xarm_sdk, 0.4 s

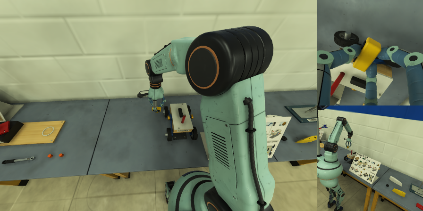R 446 188 243, -19 -1 -98, 96 -21 -18, 25, tips 0 -24 147, 15 12 144, -15 12 145. Base. Camera 43 204 767, 62 -4 -78, -7 -100 0
arm.set_servo_cartesian([445.7, 188.2, 243.2, -169.4, 2.8, 78.1])
arm.set_gripper_position(151)
arm.move_thumb(0.0, -23.7, 146.9)
arm.move_index(14.9, 11.7, 144.5)
arm.move_middle(-15.1, 11.8, 144.7)
base.move(0.0, 0.0, 0.0)

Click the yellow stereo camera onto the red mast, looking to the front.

arm.set_servo_cartesian([417.7, 89.2, 294.0, -172.6, -0.6, 84.9])
arm.set_gripper_position(64)
arm.move_thumb(0.0, -15.1, 144.1)
arm.move_index(12.3, 6.7, 142.6)
arm.move_middle(-12.6, 6.7, 142.9)
